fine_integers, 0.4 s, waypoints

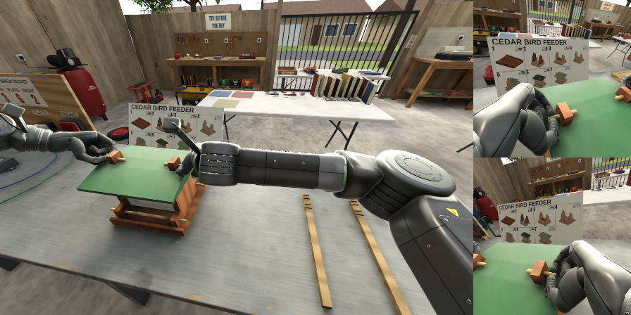R 453 238 193, 3 74 -68, 100 -4 0, 0, tips 18 35 107, 19 55 108, 6 44 66, -10 42 59, -22 41 54. L 453 466 195, -4 -68 -73, -100 6 0, 1, tips 17 -34 107, 19 -54 108, 6 -45 62, -10 -43 56, -22 -42 51. Base. Head 10 31. Camera 131 19 493, 78 15 -60, 17 -98 -1
45258,23781,19297,-17716,-17015,-7811,0,1766,3499,10650,1859,5525,10837,641,4430,6608,-1005,4207,5943,-2172,4083,5390,45265,46627,19489,17191,-18284,6816,63,1730,-3404,10705,1870,-5430,10832,635,-4504,6228,-991,-4297,5584,-2174,-4160,5111,0,0,0,1743,5487

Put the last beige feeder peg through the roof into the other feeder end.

45250,23749,19293,-17713,-17017,-7816,612,1757,2933,10692,1812,6146,10775,639,4438,6726,-1008,4210,6044,-2154,4082,5493,45245,46634,19495,17189,-18286,6816,810,1724,-2840,10694,1772,-6249,10811,634,-4404,6628,-990,-4197,5734,-2174,-4060,5361,-2,3,2,1714,5494
